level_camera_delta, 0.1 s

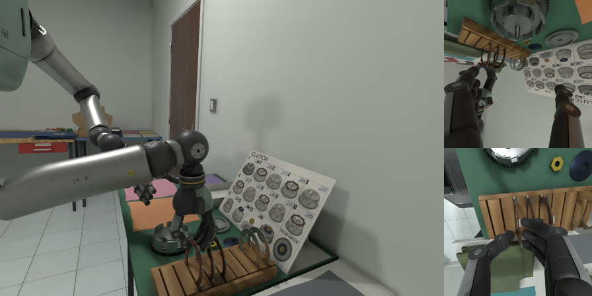R -47 331 493, 6 100 4, 88 -7 46, 12, tips 0 -16 145, 23 14 147, 0 14 146, -23 14 147. L -171 275 685, 83 47 -30, 34 0 94, 126, tips 0 76 145, 23 -74 147, 0 -74 147, -23 -74 147. Base. Camera 458, 1 19 98, 100 -7 0

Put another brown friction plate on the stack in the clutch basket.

R499504500500500500499t500500500i500499500m500500500r500500500 L497495502493498482499t500499500i500500500m500501500r500501500 B500500500
